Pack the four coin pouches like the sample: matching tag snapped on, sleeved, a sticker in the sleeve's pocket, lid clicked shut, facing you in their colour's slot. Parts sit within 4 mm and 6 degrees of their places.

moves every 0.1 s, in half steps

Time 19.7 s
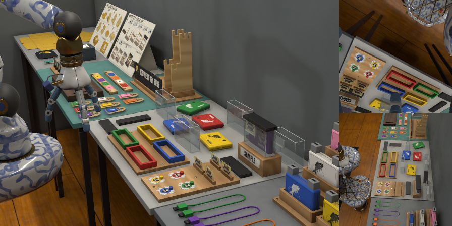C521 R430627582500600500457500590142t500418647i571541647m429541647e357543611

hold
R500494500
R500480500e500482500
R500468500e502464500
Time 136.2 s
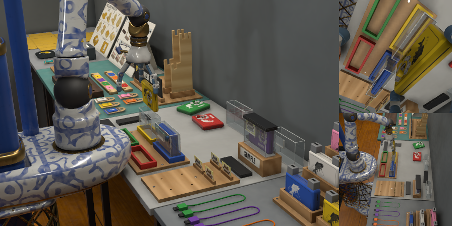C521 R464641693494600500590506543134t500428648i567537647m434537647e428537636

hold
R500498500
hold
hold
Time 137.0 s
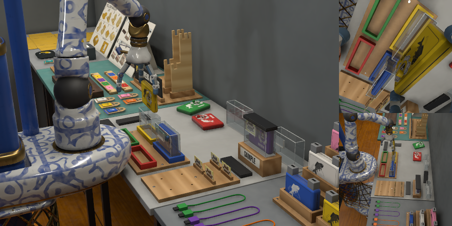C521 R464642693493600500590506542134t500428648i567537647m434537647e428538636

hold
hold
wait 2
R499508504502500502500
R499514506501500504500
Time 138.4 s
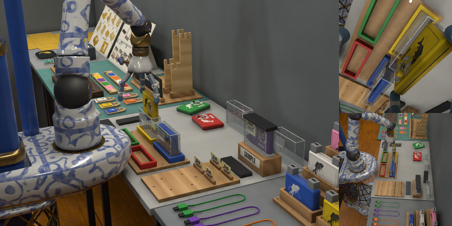C521 R464653695493600495590509542134t500428648i567537647m434537647e428541646

R504540503
R506540501500500502500
R502536498
R500528498500500500500
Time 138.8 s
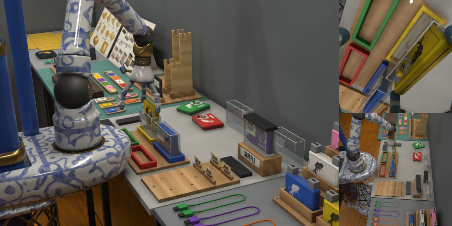C521 R465661695491599495590510542134t500428648i567537647m434537647e430544653

R500520498
R500514500
R496508499503500494500
R494502499503500492500
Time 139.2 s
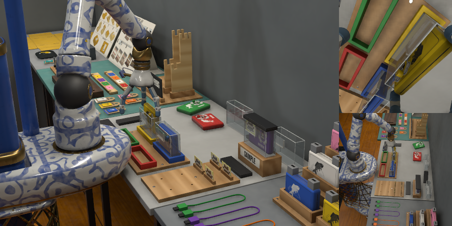C521 R465664695494600496590508542134t500428648i567537647m434537647e430545654

R504496501500500502500
R515494507496500511500
R513496504496500511500
hold
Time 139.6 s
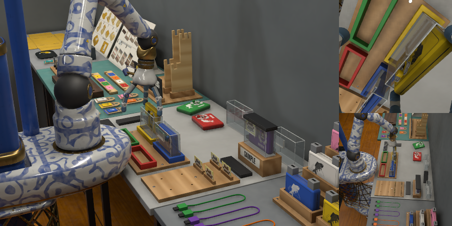C521 R467663696488599494590514542134t500428648i567537647m434537647e432546656

hold
hold
hold
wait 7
R498498500t500499500m502500501
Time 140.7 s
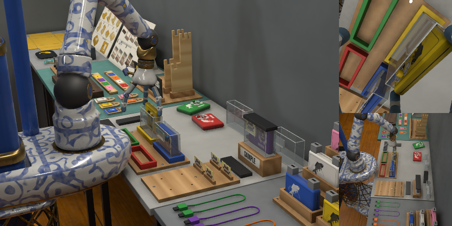C521 R466663696488599494590514542134t500428648i567537647m434537647e433546656

Rt500495500i501502500m499502500
R496498497t500490498i505504498m495504498
R496498497498500500500t500489498i507505498m493505498
R498498500
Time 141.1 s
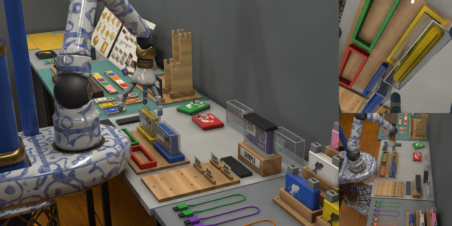C521 R466663696488599493590514542142t500417646i572541646m428542646e432546656

Ri503502499m497502499
Rt500499499
hold
R500496500t500506501i495498501m504498501
R509482495t500511501i491495501m509495501
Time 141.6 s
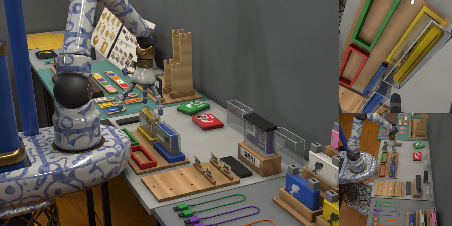C521 R466662696488599493590514542142t500416645i572542646m427542645e432546656

R522468490502500498500t500514501i490494501m510494501
R549458478503500496500t500511500i490494500m510494500
R577456467501500494500t500508500i490494500m511494500
R596458460501502494500t500505500i490494500m511494500
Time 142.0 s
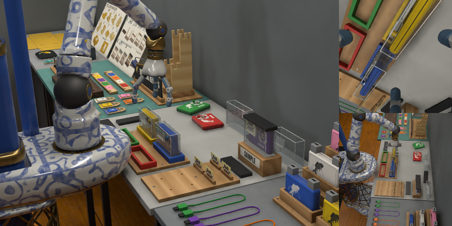C521 R476654691491599495590511542120t500432646i559534647m441534646e434543650

R603462457501502492500t500504500i490494500m511494500
R607466456501500492500t500504500i490494500m511494500
R607470456501500492500t500506500i490494500m511494500
R609474456501500492500t500508500i490494500m509494500
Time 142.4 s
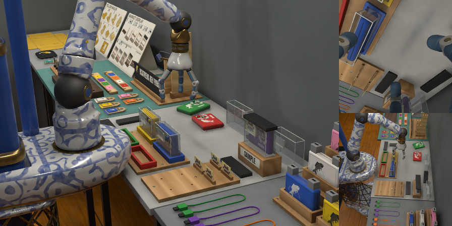C521 R503645680496600496591505541094t500439646i545526647m456526646e441544648

R610476454504502491500t500510500i496498500m504497500
R610480454504502491500t500510500i496498500m503498500e543520510
R610482454501500492500t500509500
R610484454502500490500t500501500i493496499m507496499
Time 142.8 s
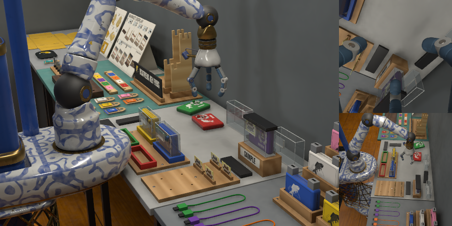C521 R528641670502600498591499541079t500451646i540523647m460523646e452549650

R612486455504502491500t500518498i474485493m526485493
R610490452504502491500t500502500i498499500m501499500
R612496455502500490500t500500501i507504501m492504501
R612500455502500490500t500494501m486508503
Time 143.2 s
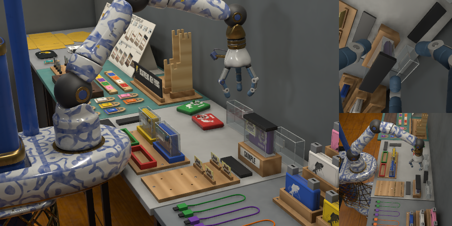C521 R553639660508600500591493540069t500455647i535520646m464520646e468557649

R612504455504502491500i507504501
R610512454504502491500
R609522456504500491500
R605540460504500491500
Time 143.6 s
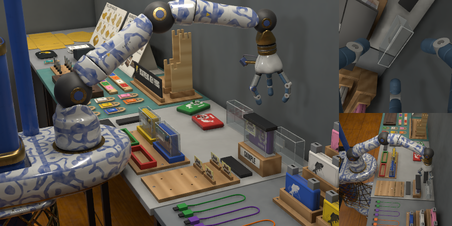C521 R575641651512599502591488540075t500454647i539523647m460523647e486573643

R594558464504502491500
R565578475503502492500
R539590487
R517576497
